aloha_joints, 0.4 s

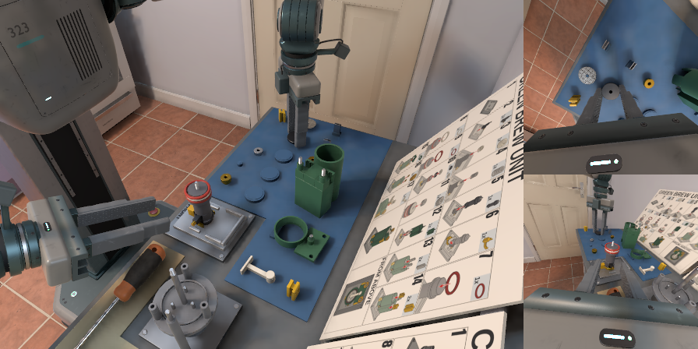R joints 80 79 -104 141 -108 7 -2, 452 -153 86, 39 85 -35, 91 -42 0, 46. L joints 95 46 -99 118 -89 84 -64, 532 216 19, 0 0 -100, 70 -72 0, 41. Torso joints 621. Camera 808 -386 538, -38 61 -70, 87 49 -4
[1.658, 0.797, -1.726, 2.051, -1.561, 1.460, -1.121, 0.32, 1.398, 1.374, -1.821, 2.461, -1.892, 0.120, -0.039, 0.36, 0.621]

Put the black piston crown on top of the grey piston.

[1.707, 0.784, -1.709, 2.063, -1.510, 1.482, -1.100, 0.24, 1.399, 1.375, -1.821, 2.461, -1.891, 0.119, -0.040, 0.36, 0.620]
